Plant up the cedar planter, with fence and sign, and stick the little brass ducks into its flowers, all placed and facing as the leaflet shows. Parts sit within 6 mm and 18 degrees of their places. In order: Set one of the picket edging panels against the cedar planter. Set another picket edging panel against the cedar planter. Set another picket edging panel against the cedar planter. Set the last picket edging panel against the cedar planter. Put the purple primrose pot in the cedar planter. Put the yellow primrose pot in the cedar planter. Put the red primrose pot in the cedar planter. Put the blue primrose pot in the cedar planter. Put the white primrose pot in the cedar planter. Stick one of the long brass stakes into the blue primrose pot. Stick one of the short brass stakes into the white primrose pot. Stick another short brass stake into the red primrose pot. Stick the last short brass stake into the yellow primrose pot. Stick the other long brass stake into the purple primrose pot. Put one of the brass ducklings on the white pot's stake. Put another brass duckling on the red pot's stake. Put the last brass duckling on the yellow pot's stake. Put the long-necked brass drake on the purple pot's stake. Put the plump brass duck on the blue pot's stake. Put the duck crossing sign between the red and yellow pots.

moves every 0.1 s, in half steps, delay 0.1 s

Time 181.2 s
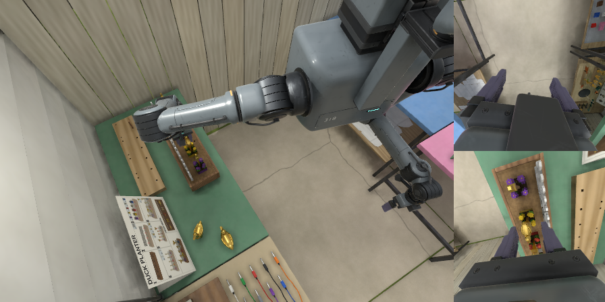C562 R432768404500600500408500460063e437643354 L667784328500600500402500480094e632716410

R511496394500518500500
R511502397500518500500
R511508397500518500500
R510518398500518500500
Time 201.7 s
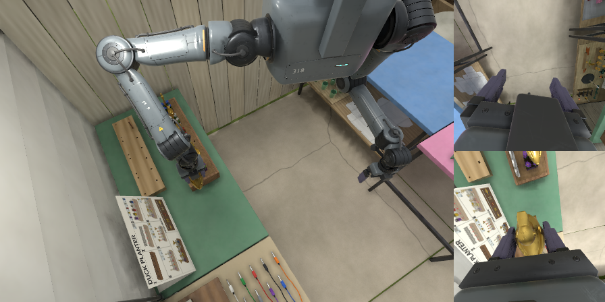C562 R449734357500600500592500538054e411618407 L639772362500600500400500490094e612704451

B434481478
B434481478
B436481478
B439481479
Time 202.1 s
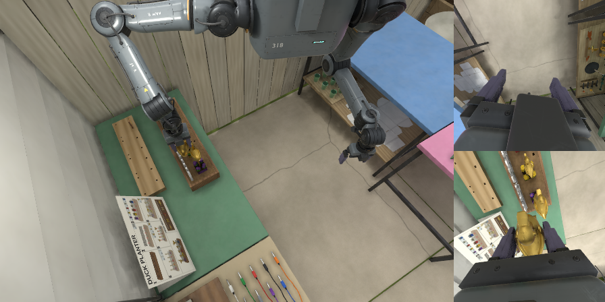C562 R433734393500600500595500532054e399618446 L624772385500600500400500497094e602704475

B443482481
B447484482
B452486484
B457487486
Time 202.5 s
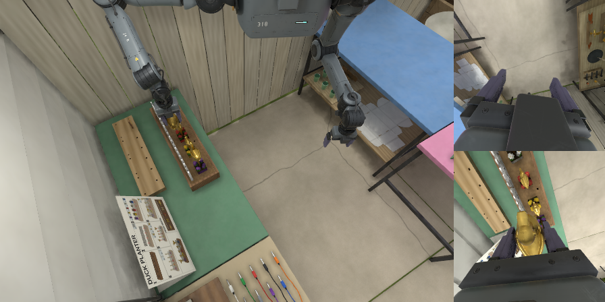C562 R421734425500600500596500526054e391618478 L611772406500600500400500503094e595704496

B464489488
B472491490
B480494493
B487496496
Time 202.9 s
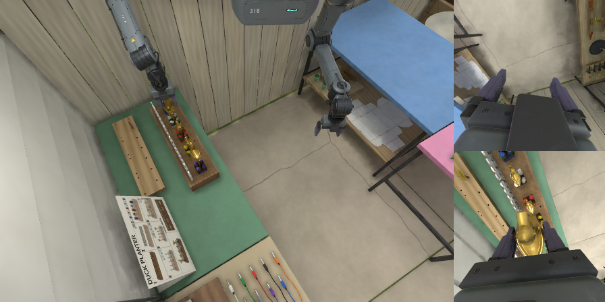C562 R415734444500600500597500523054e388618496 L605772418500600500400500507094e592704508

hold
hold
hold
hold
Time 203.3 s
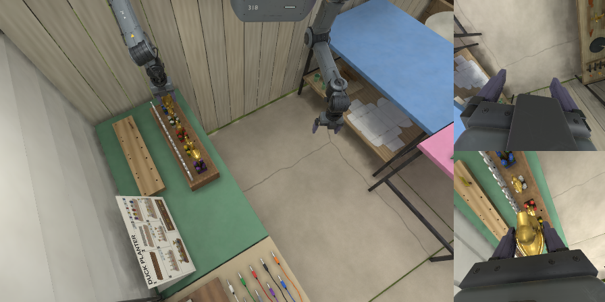C562 R415734446500600500597500523054e387618497 L604772420500600500400500507094e592704509

hold
hold
R497500506500490500500
R494502511499480501500
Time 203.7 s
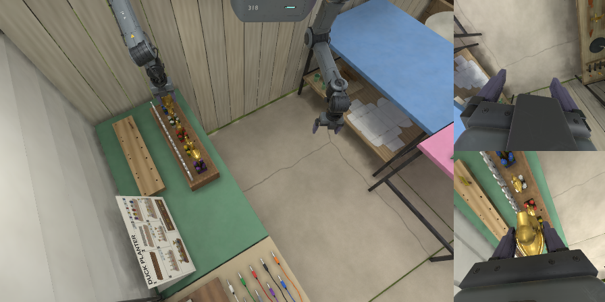C562 R415734447500600500597500524054e387618497 L604772420500600500400500507094e592704509

R492506514499472501500
R490506516499468501500
R489506520500466503500
R489506520500464503500
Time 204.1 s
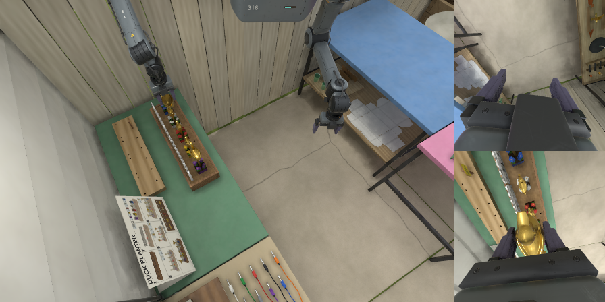C562 R413736450499600499590502545054e388615498 L604772420500600500400500507094e592704509

R490506519499464501500
R490506519500464503500
R489506520500464503500
R490508519500464503500
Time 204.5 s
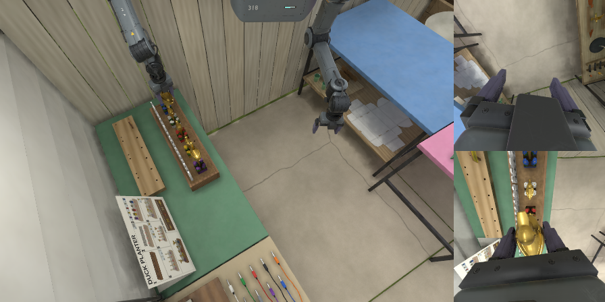C562 R411738454497600499573503568054e388612499 L604772420500600500400500507094e592704509

R489506520500466503500
R489506520500466503500
R489506520500464500500
R490508519501464499500
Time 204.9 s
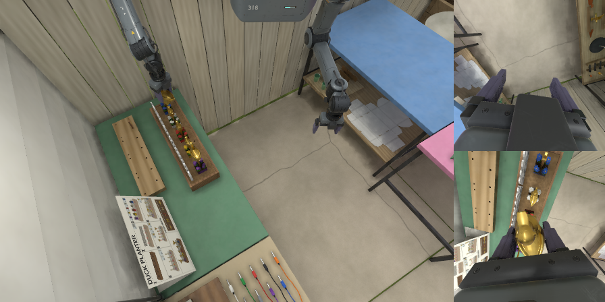C562 R408740459496600498552504585054e388609499 L604772420500600500400500507094e592704509

R487506519503464500500
R487506519503464500500
R487506519501466499500
R487506519501466499500
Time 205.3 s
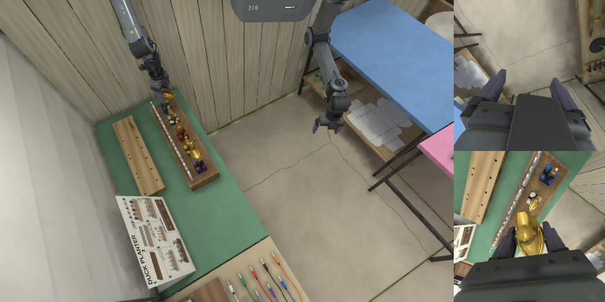C562 R406742463497600498527502596054e389608499 L604772420500600500400500507094e592704509

R489506517501464499500
R489506517501464499500
R489508520501464499500
R487506519501466499500
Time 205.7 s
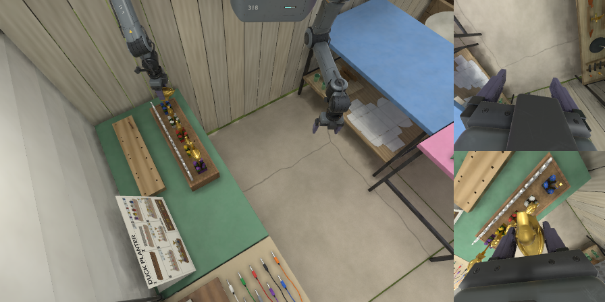C562 R403743467498600499499501600054e389607499 L604772420500600500400500507094e592704509

R487506519501466499500
R489506520501464499500
R490508519501464499500
R489506517501464499500
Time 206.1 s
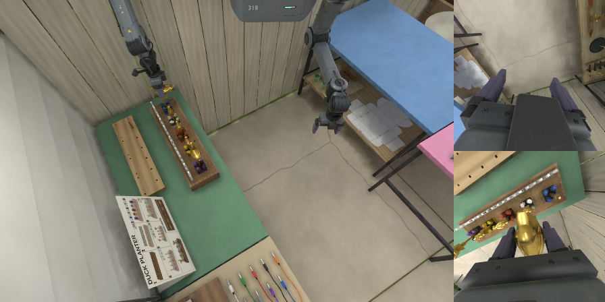C562 R401745472500600500472500596054e389606498 L604772420500600500400500507094e592704509

R489506517500464500500
R489506520500466500500
R489508520500466500500
R487508519500464500500
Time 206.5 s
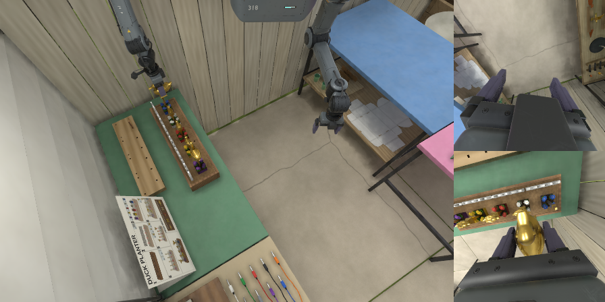C562 R399747476500600500447500585054e389606498 L604772420500600500400500507094e592704509

R487506519500464500500
R490506519500464500500
R489506520500464500500
R490506519500466500500
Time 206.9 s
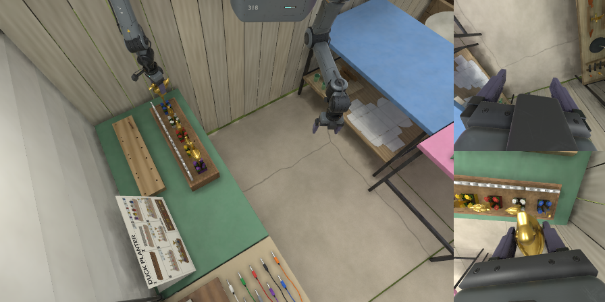C562 R396749480500600500425500567054e389606497 L604772420500600500400500507094e592704509

R489506520500466500500
R489508520500464500500
R489508517500464500500
R489506517500464500500
